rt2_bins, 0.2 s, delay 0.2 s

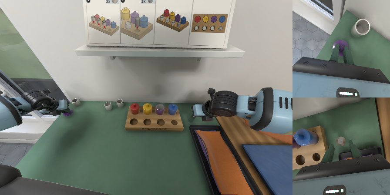R 562 -212 80, 46 5 -88, 11 -99 0, 46. L 520 572 29, 42 21 -88, 45 -89 0, 15. Base. Head 8 42. Camera 193 12 507, 74 10 -67, 14 -99 0

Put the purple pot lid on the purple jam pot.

0 128 128 128 128 128 128 149 128 127 141 128 128 128 229 128 128 128 128 128
